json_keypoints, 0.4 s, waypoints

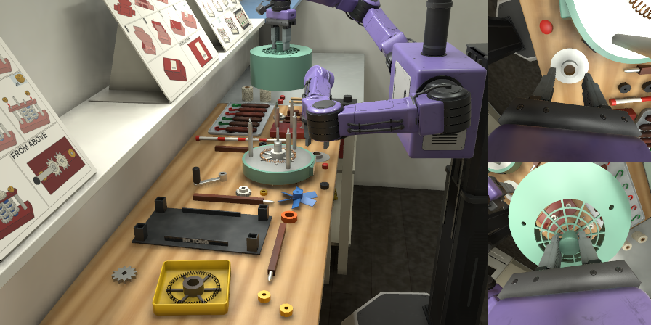R 470 -357 319, 0 0 -100, 79 -62 0, 35. L 353 -121 51, 0 0 -100, 92 -40 0, 51. Base. Camera 467 1473 704, 7 -91 -41, -100 -6 -3
{"right": {"points": [470.4, -356.6, 439.3, 448.9, -339.8, 319.3, 492.0, -373.7, 319.3]}, "left": {"points": [353.2, -121.4, 171.3, 386.0, -135.0, 51.4, 320.8, -106.9, 51.3]}, "base": [0.0, 0.0, 0.000]}

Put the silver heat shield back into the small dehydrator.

{"right": {"points": [470.1, -356.3, 440.5, 452.5, -342.6, 320.4, 487.8, -370.3, 320.5]}, "left": {"points": [352.9, -119.9, 137.2, 385.7, -133.4, 17.2, 320.4, -105.8, 17.2]}}
